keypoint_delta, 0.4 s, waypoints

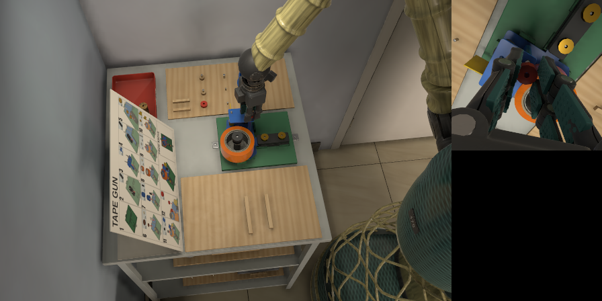R 65 1155 739, -1 100 0, 36 0 -93, 21. Base. Camera 1286, -1 89 46, 100 1 0

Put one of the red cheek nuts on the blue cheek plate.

R503509501503500491497500508 B500500500
